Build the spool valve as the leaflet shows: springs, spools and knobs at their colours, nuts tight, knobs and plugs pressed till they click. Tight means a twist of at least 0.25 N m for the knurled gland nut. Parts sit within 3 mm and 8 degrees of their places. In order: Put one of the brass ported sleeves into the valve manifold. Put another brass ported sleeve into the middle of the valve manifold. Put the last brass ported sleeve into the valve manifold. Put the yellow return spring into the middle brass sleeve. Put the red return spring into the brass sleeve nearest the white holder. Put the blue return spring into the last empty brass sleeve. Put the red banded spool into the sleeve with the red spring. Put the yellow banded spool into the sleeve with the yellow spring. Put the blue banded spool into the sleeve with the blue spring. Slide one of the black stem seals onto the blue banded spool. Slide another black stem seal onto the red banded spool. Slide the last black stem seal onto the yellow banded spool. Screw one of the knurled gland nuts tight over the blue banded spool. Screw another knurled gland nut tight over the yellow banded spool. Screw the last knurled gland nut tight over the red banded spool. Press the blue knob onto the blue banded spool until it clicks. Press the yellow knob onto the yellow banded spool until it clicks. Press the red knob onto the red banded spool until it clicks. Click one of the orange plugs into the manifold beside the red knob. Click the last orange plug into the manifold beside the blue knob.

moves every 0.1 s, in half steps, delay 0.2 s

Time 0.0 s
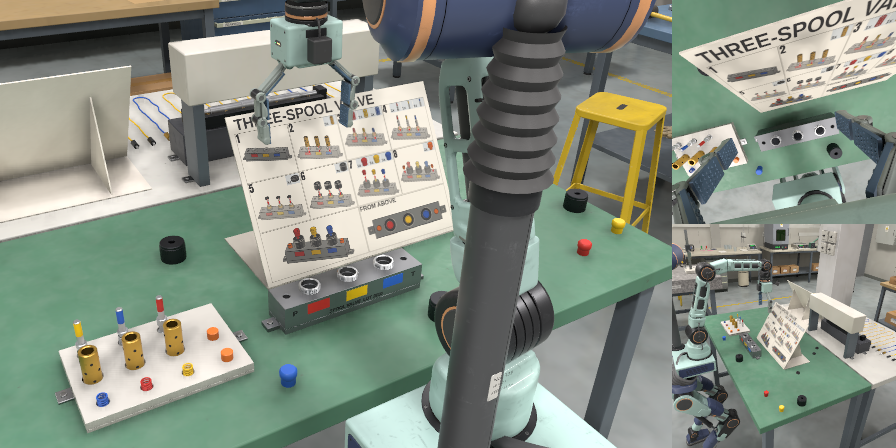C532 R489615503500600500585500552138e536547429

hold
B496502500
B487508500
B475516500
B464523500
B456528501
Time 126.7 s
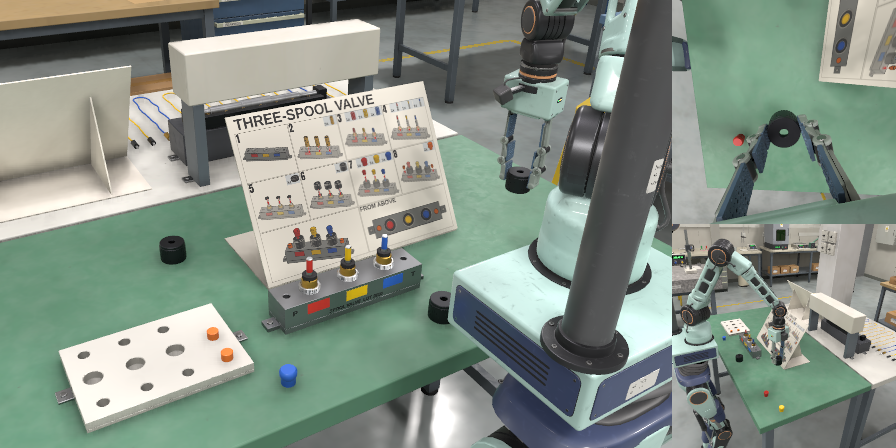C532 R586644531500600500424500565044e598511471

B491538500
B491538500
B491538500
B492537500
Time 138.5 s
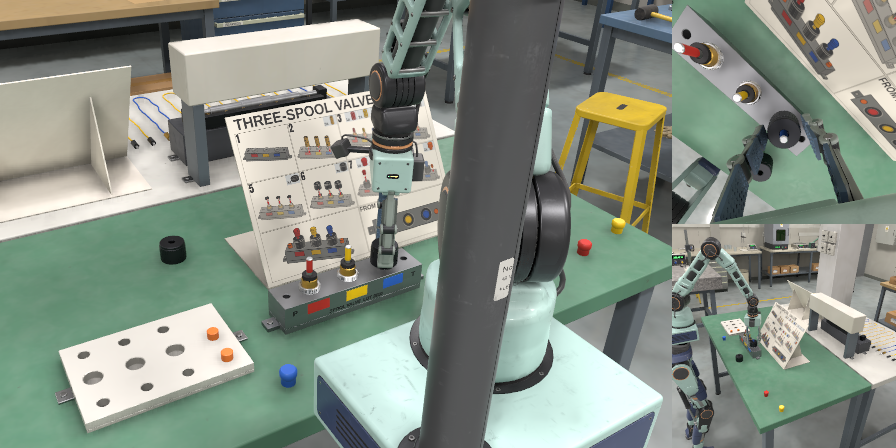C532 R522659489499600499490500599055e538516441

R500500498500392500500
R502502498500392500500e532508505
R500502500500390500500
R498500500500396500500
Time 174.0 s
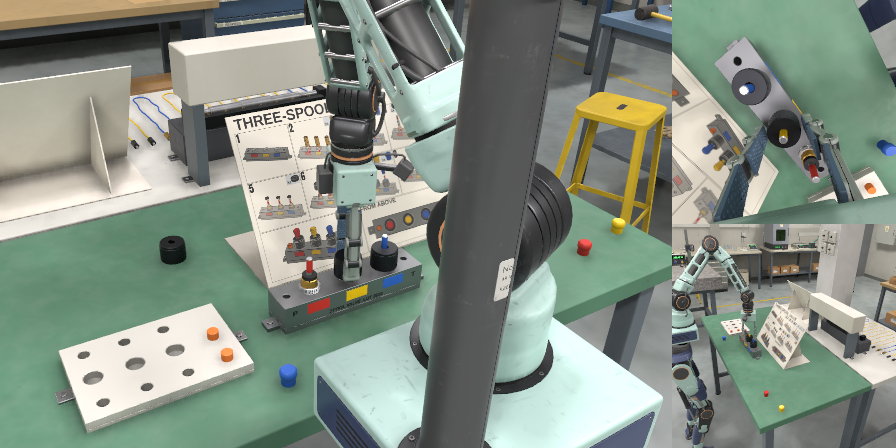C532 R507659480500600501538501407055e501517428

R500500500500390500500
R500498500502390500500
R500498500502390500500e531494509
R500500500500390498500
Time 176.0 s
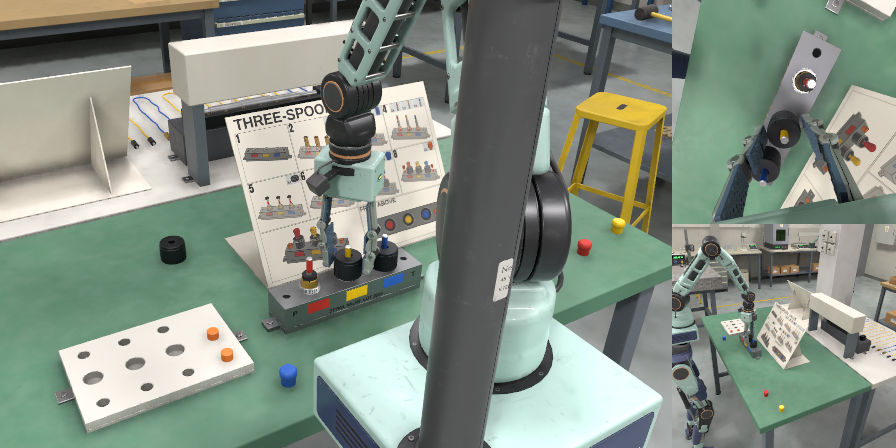C532 R507659480501600500403501526055e535515440

R500500500500502500460
R500500500500502500460
R500500500500500500460
R500500500500500500460
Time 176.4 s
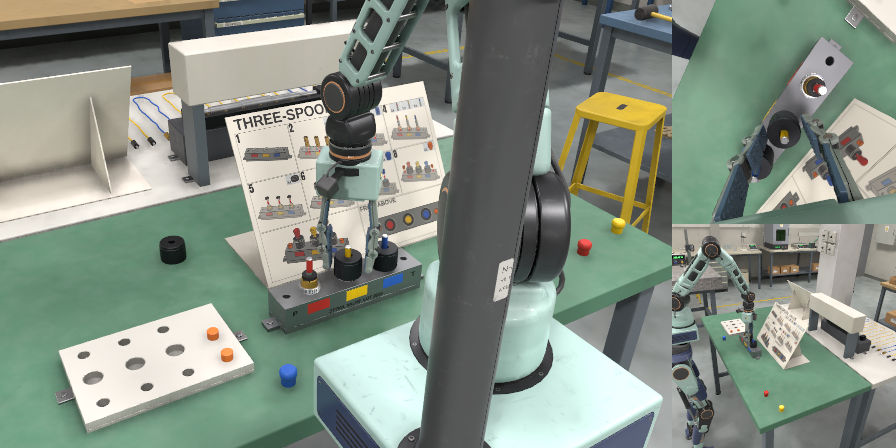C532 R507659480502600500401502516054e536516440

R500500500500508502490
R500500500500546502490
R500500500500588500490
R500500500500608500500e462494487
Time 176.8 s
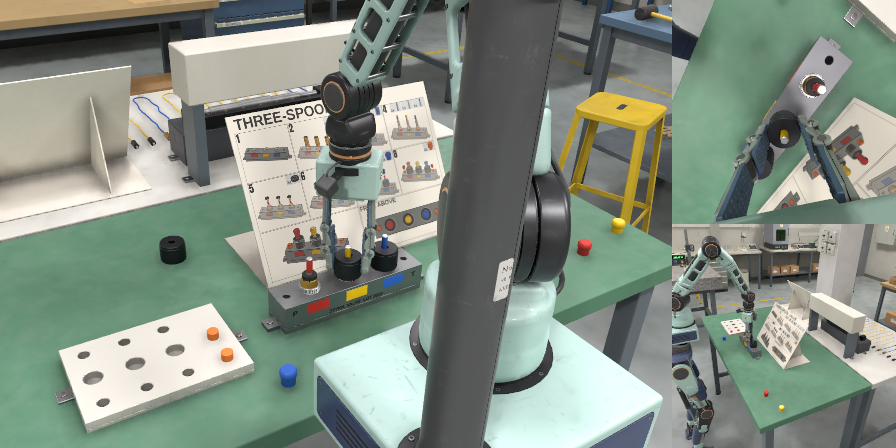C532 R507659480501600500402501518044e536516440

R500500500500612500500
R498500500500610500500
R498500500500610500500
R498500500500610500500
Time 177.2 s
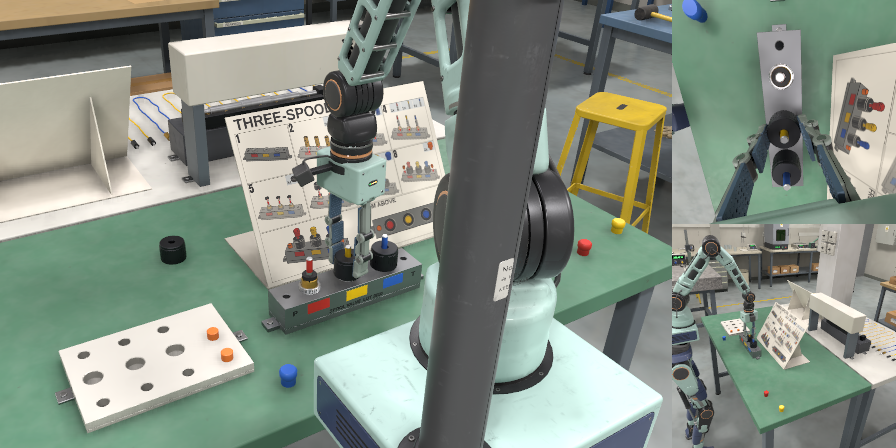C532 R507659480501600499440501580044e529515438

R498500500500610502500
R498500500500610502500
R498500500500610500500
R498500500500610500500
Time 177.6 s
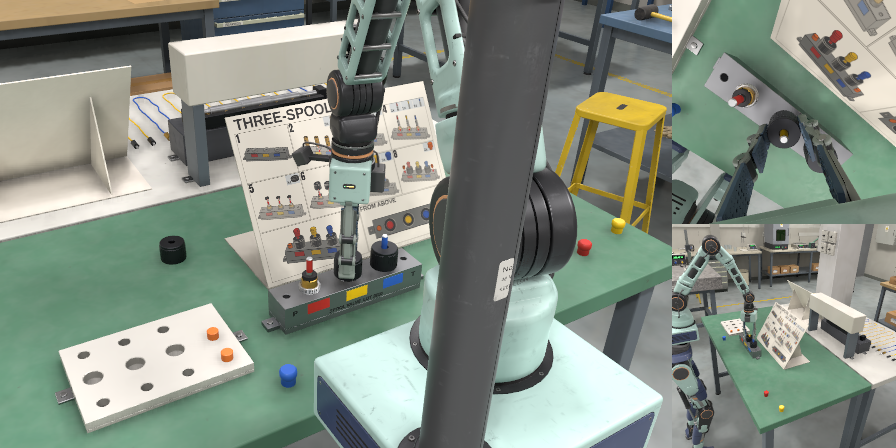C532 R507659480500600499519501598044e523514436

R498500500500610502500
R498500500500610502500
R498500502500612502500
R498500502500610502500e460506487
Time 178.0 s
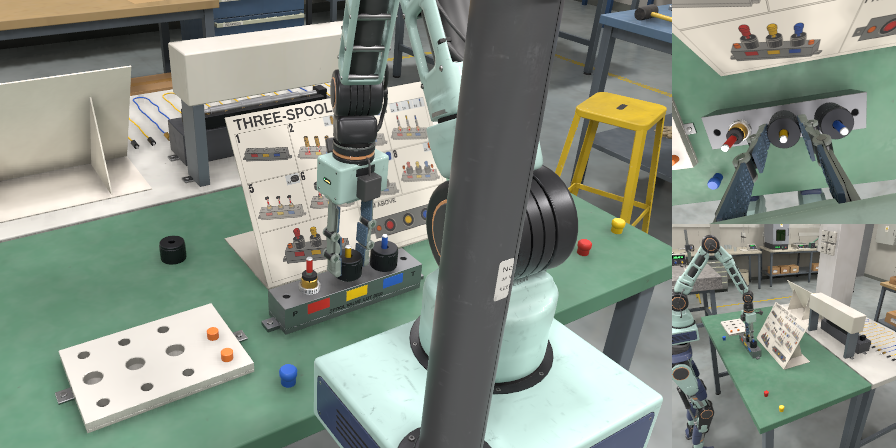C532 R507659480499600500586501552044e516514433

R498502502500610502500
R498502502500612502500
R498502502500610502500
R498502502500610502500
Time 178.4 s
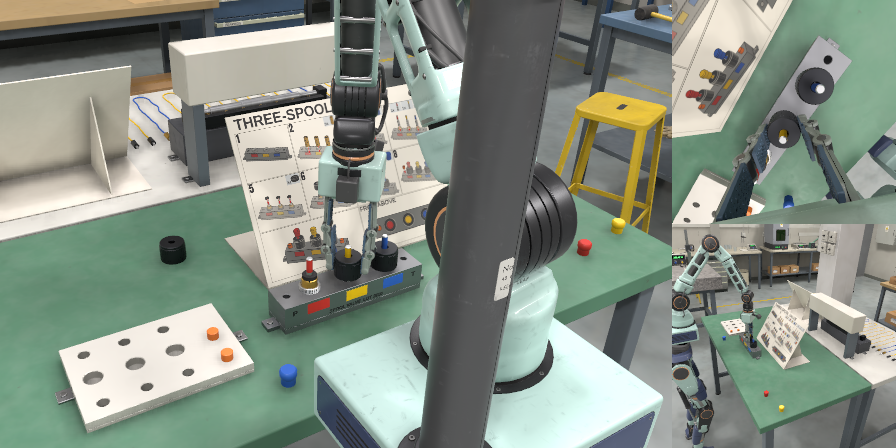C532 R507659480500600500596501471044e508516430

R498502502500612502500
R498502502502612502500
R498502500500612500500
R498502502500612500500
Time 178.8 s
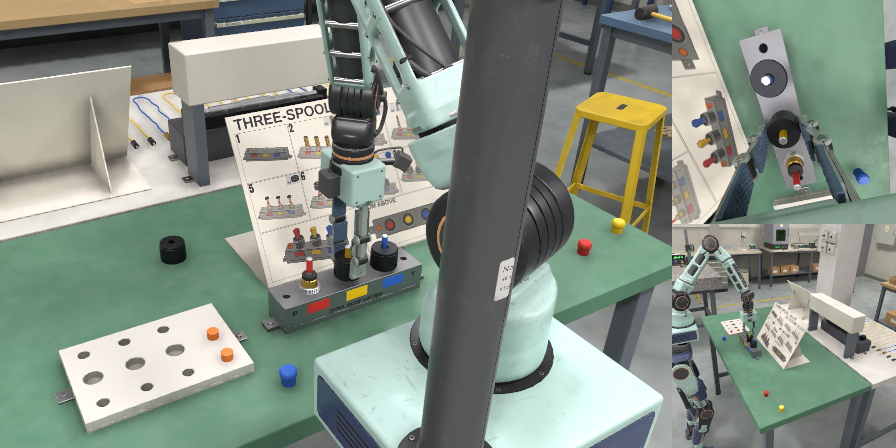C532 R507659480500600501543501410044e500518428

R498502502500610500500
R498502500500610500500
R498502500500612502500e453530483
R498502500500610502500
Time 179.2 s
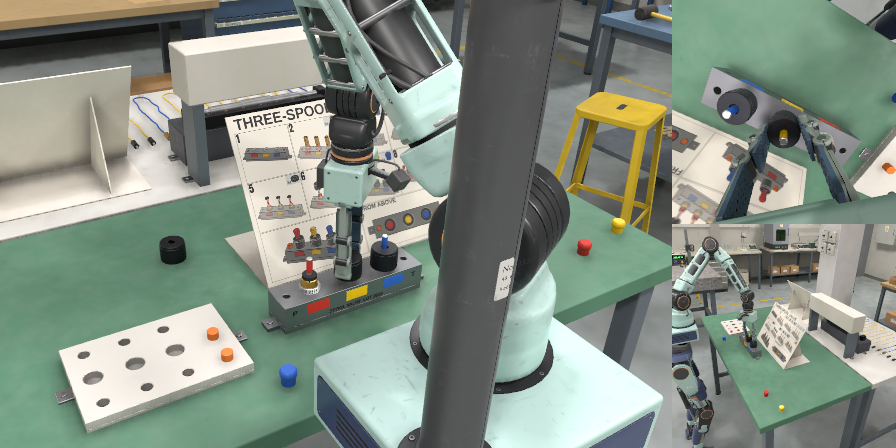C532 R507659480501600501462501408044e490522424

R498502500500610500500
R498502500498610500500
R498502500498604502500
R498502500500566502500
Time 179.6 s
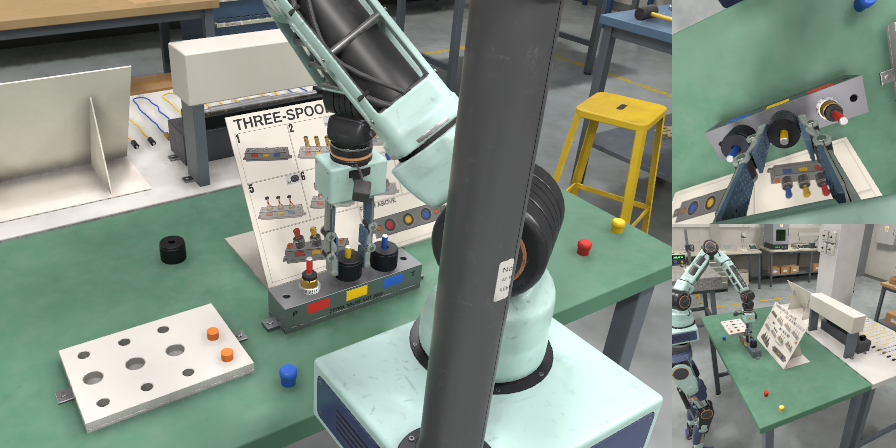C532 R507659480501600501406501467044e481528421

hold
hold
hold
R498502500500500500511
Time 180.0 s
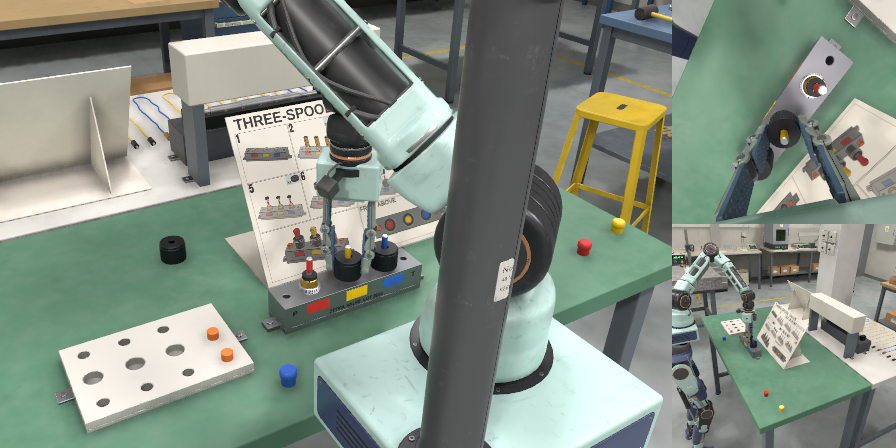C532 R507659480501600500401501517044e476533419

hold
hold
hold
R502500498500474502500
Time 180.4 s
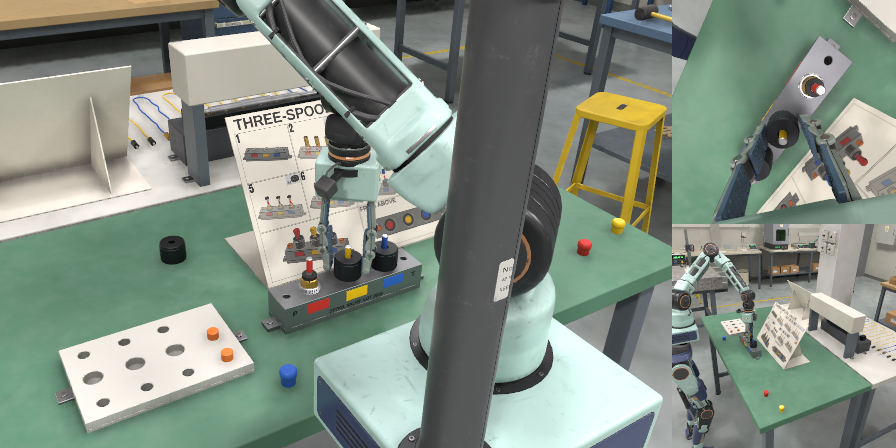C532 R507659480502600500401502517055e476533419

R500500500500430500500
R502500500500398500500
R500500500500388500500
R500500500500388500500e537472510
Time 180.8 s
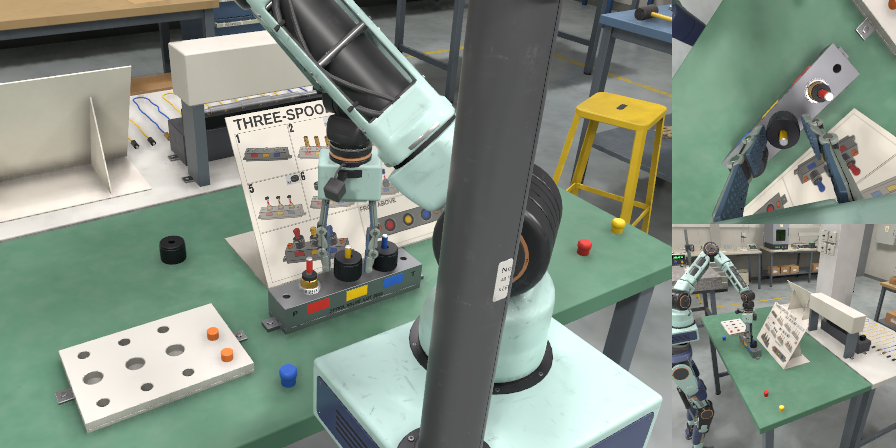C532 R507659480501600500400501493055e479531420

R500498500502390498500
R500498500502390498500
R500500500500388500500
R502500500500388500500
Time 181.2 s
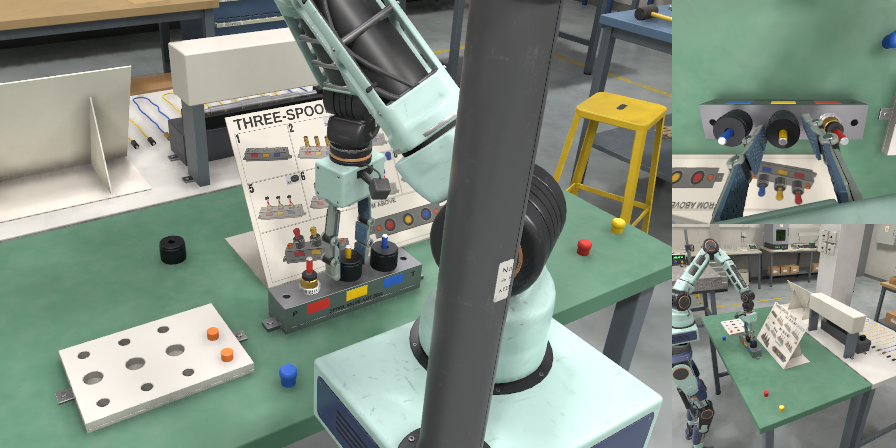C532 R507659480501600501438501421055e487524423

R500500500500390500500
R500500500500390500500
R500500500500388500500
R500498500500388500500
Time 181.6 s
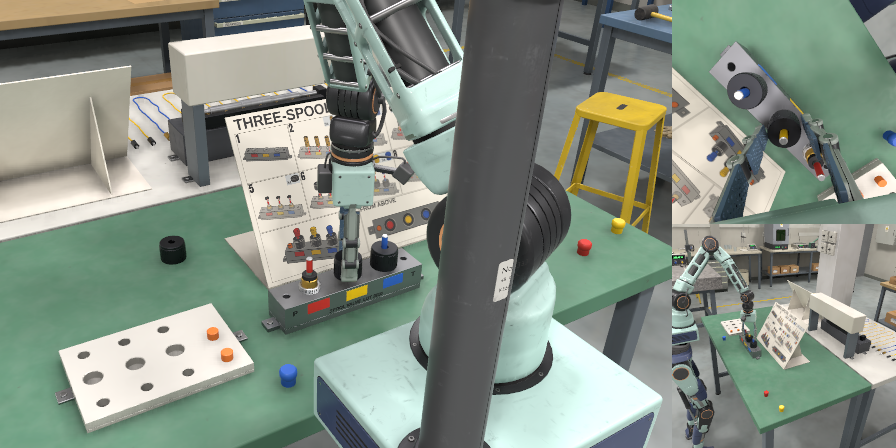C532 R507659480500600501517501402055e497519426

R500498500500390500500
R500500500502392498500
R500500500502392500500
R500500500500390500500
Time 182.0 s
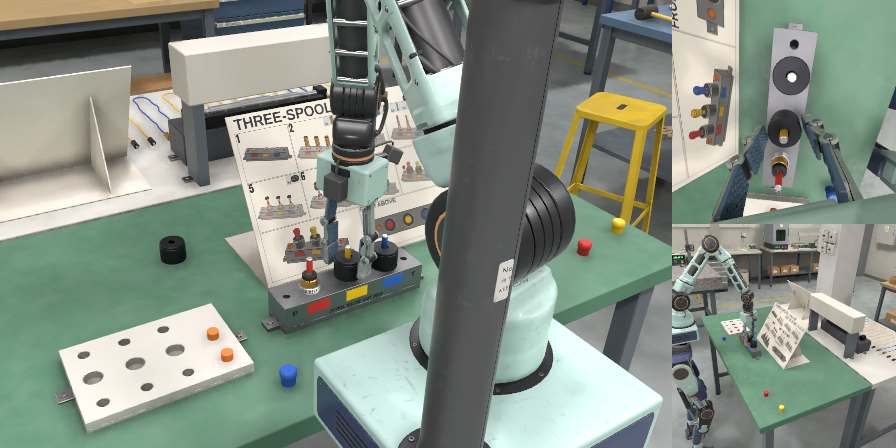C532 R507659480499600500585501448055e506516430

R502500500500390498500
R500500500500390498500
R500500500500390500500e526498512
R500500500500388500500
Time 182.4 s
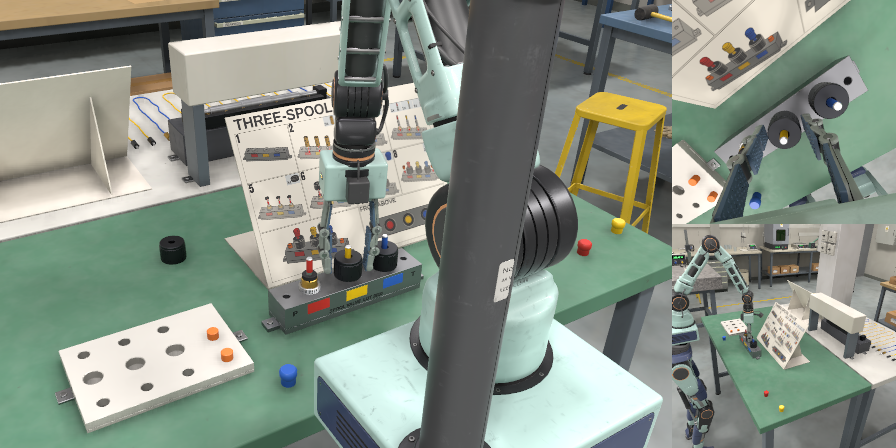C532 R507659480499600500596501528055e514515432

R498500500500390500500
R500500500500392498500
R502500500500390498500
R500500500500390500500
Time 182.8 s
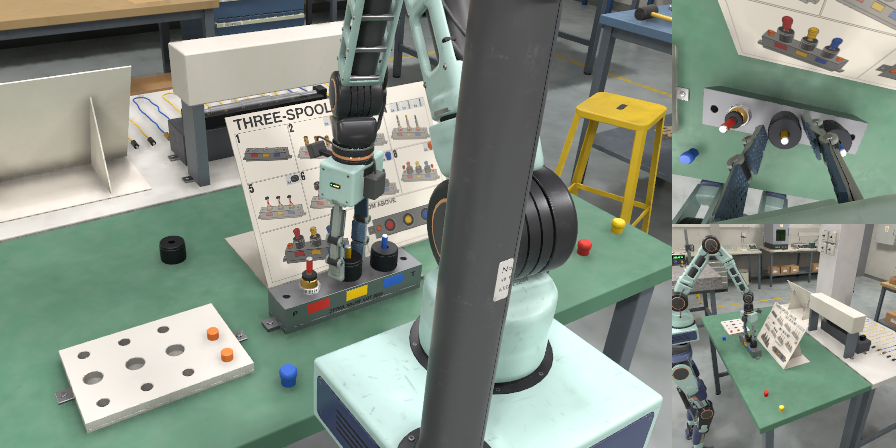C532 R507659480499600499543501590055e520515435

R500500500500390500500
R500500500500390500500
R500500498500388498500
R500500500500388498500
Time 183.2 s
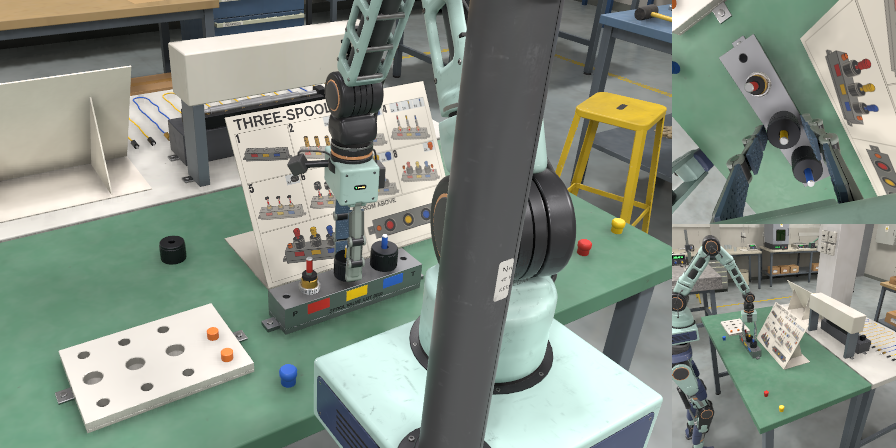C532 R507659480500600499453501588055e529515438

R500500500500392500500
R502500500500416500500
R502500498500458500500
R498500500
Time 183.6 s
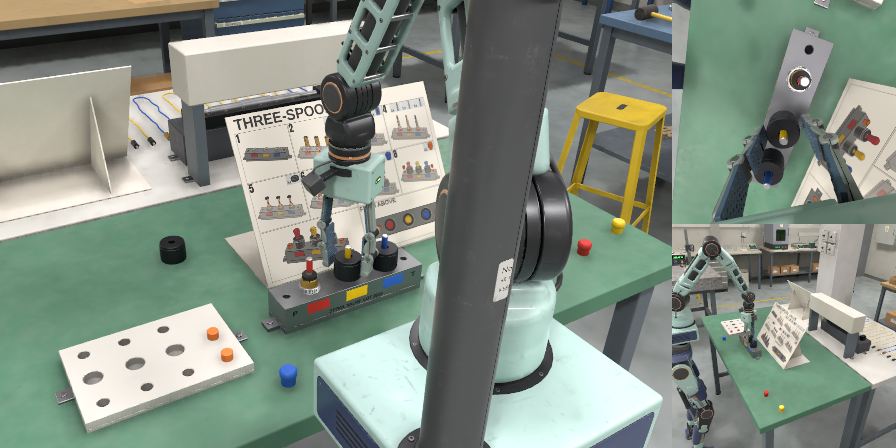C532 R507659480501600500406501534055e534516440

hold
R500500500500502500460
R500500500500502500460
R500500500500500500460
